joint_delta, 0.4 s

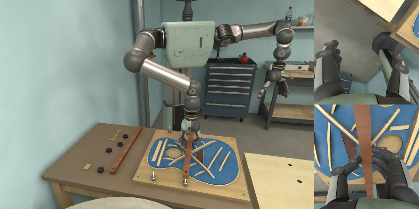R joints 80 24 -109 95 -68 -12 -86, 480 -106 96, 1 0 -100, -41 -91 0, 20, tips 0 -20 144, 23 19 146, 0 19 146, -23 19 146. L joints 133 81 -137 127 -84 3 -137, 371 415 276, -1 1 -100, 0 -100 -1, 126, tips 0 76 145, 23 -74 147, 0 -74 147, -23 -74 147. Torso joints 930. Base. Camera 1226 -391 670, -90 15 -41, 17 98 -3

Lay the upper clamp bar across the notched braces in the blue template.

R498499499498502499499485t500520492i500490497m500490497r500488496 B500500500
